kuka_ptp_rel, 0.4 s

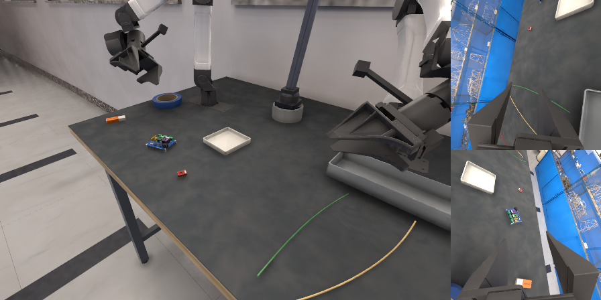R joints -48 -4 122 71 33 23, 293 -332 161, 56 62 -54, 72 -4 69, 75. L joints -20 -31 147 29 42 65, 305 225 135, 61 -57 -56, -63 8 -77, 52. Camera 718 297 360, -65 -52 -55, -61 79 -2

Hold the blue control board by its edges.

R: PTP_REL {A1 10.40, A2 5.41, A3 -6.58, A4 -2.29, A5 0.78, A6 -25.98}
L: PTP_REL {A1 22.76, A2 18.24, A3 -14.08, A4 -4.01, A5 4.29, A6 -18.38}
L: GRIP(41.0)
